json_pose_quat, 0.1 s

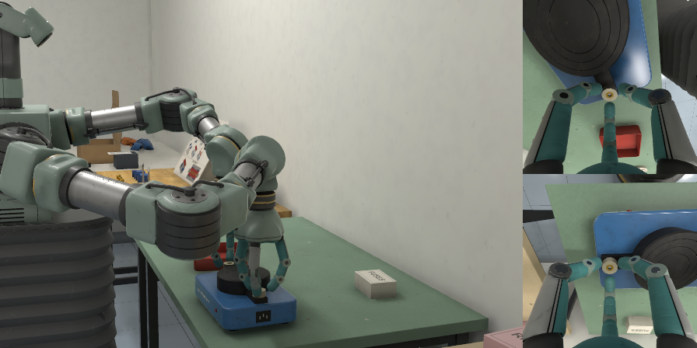R 472 -265 82, 0 0 -100, 48 88 0, 29, tips 0 -22 146, 19 12 147, -20 11 147. L 460 -82 81, 0 0 -100, -98 -21 0, 29, tips 0 22 146, 19 -11 146, -19 -12 146. Base. Camera 114 -1424 489, 29 94 -16, 96 -30 0
{"right": {"position": [0.472, -0.265, 0.082], "rotation": [0.001, 0.247, 0.969, 0.000], "gripper": 0.029, "thumb": [0.000, -0.022, 0.146], "index": [0.019, 0.012, 0.147], "middle": [-0.020, 0.011, 0.147]}, "left": {"position": [0.460, -0.082, 0.081], "rotation": [0.002, -0.778, 0.628, 0.000], "gripper": 0.029, "thumb": [0.000, 0.022, 0.146], "index": [0.019, -0.011, 0.146], "middle": [-0.019, -0.012, 0.146]}, "base": [0.000, 0.000, 0.000]}

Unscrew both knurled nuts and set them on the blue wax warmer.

{"right": {"position": [0.471, -0.266, 0.080], "rotation": [0.000, 0.428, 0.904, 0.000]}, "left": {"position": [0.460, -0.083, 0.079], "rotation": [0.002, -0.644, 0.765, 0.001], "thumb": [0.000, 0.023, 0.146]}}
